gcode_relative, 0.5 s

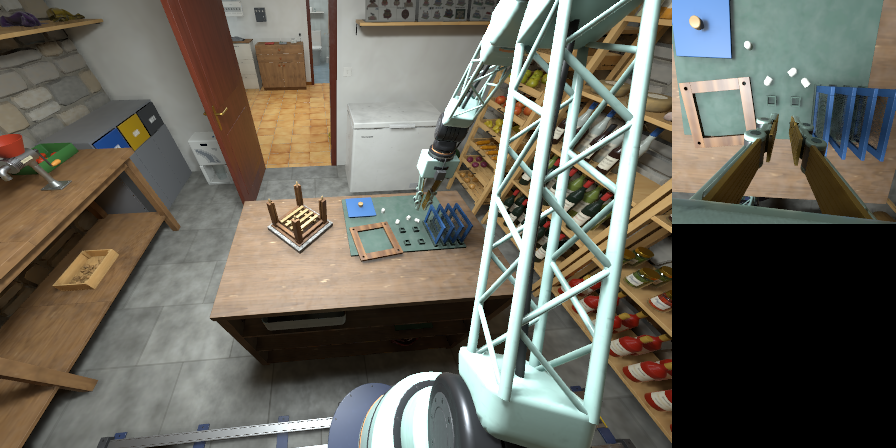R 768 -232 1047, 0 1 -100, -8 -100 -1, 21. Base. Head -5 47. Camera 59 204 1707, 68 -6 -73, -8 -100 0

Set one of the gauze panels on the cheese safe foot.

G91 G1 X-11.0 Y-83.3 Z-12.1 A-0.1 B-0.2 C5.0 S21.1
